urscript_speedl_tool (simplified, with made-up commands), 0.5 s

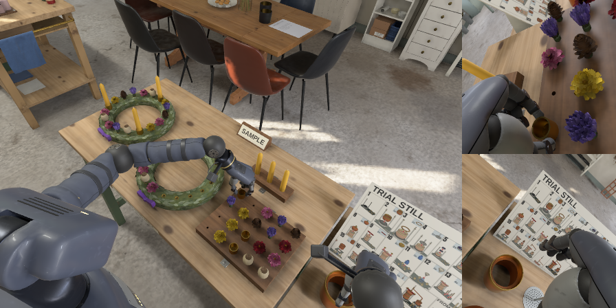R 297 653 226, 0 100 0, 65 0 76, 96, tips 15 -12 123, 21 106 124, 4 106 125, -13 107 122, -28 104 102. L 71 845 594, 0 100 0, -98 0 21, 15, tips 15 -26 125, 15 -67 126, 7 -43 74, -10 -40 66, -22 -39 60. Base. Camera 869, 3 73 68, 100 -4 0

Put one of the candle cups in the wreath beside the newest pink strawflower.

right: speedl(in_tool([0.000, 0.000, 0.000, 0.00, 0.00, 0.00]), a=5)
right: rq_move(0)
right: set_thumb([0.000, 0.000, 0.000])
right: set_index([0.000, 0.000, 0.000])
right: set_middle([0.000, 0.000, 0.000])
right: set_ring([0.000, 0.000, 0.000])
right: set_little([0.000, 0.000, 0.000])
left: speedl(in_tool([0.000, 0.000, -0.024, 0.00, 0.00, 0.00]), a=5)
left: rq_move(255)
left: set_thumb([0.000, -0.020, -0.003])
left: set_index([0.003, 0.020, -0.004])
left: set_middle([0.001, 0.000, -0.010])
left: set_ring([0.000, 0.000, -0.011])
left: set_little([0.003, 0.000, -0.009])
set_base([0.000, 0.000, 0.000])
